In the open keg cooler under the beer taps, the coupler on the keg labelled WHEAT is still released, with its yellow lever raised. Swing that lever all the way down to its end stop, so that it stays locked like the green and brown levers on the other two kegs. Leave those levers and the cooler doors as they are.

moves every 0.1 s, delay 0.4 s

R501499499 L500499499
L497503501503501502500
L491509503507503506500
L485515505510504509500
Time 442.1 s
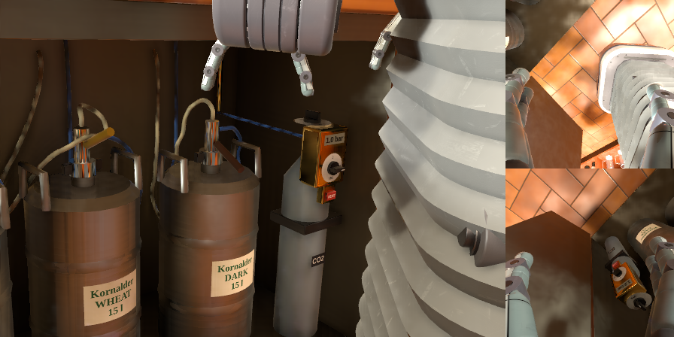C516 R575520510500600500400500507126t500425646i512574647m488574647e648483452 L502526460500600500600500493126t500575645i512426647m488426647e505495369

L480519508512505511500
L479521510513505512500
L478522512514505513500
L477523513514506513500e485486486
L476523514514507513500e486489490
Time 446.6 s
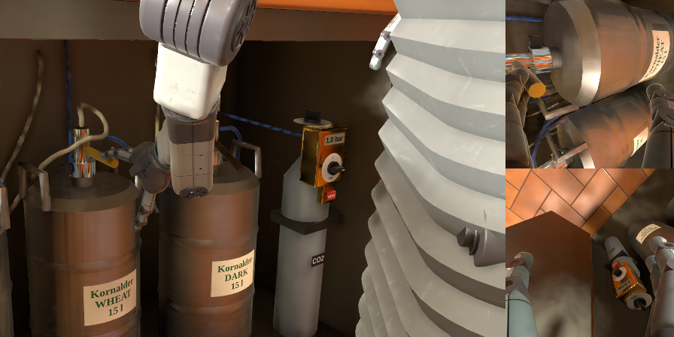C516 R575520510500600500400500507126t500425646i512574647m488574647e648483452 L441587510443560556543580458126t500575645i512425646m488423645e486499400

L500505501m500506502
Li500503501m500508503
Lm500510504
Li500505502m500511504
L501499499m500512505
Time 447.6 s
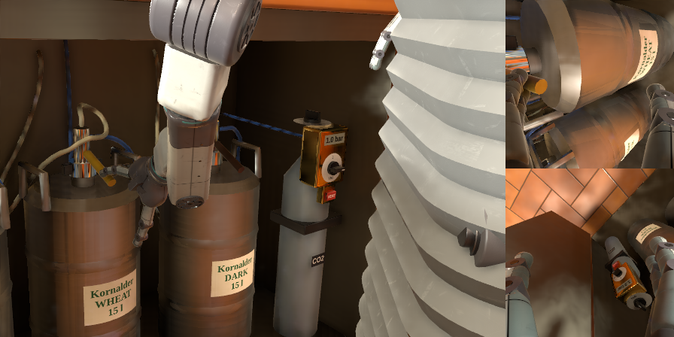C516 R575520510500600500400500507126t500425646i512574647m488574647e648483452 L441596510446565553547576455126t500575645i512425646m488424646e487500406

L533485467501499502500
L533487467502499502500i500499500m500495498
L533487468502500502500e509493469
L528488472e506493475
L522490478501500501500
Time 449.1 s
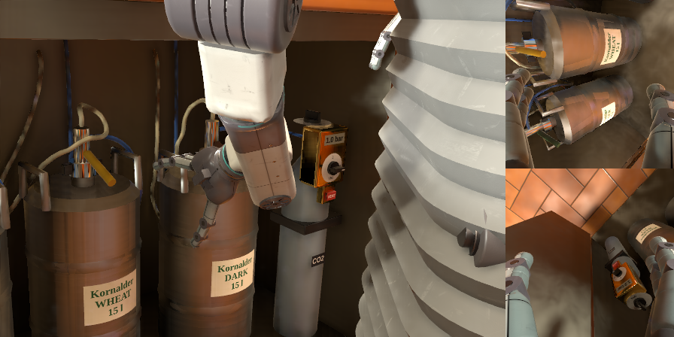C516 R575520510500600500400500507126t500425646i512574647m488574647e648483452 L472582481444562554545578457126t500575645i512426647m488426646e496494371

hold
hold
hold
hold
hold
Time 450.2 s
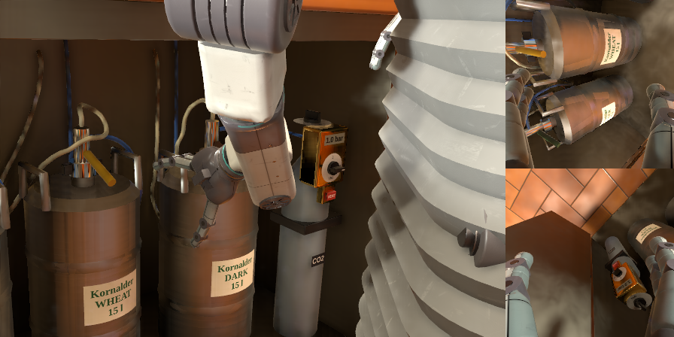C516 R575520510500600500400500507126t500425646i512574647m488574647e648483452 L472582481444562554545578457126t500575645i512426647m488426646e496494371

done
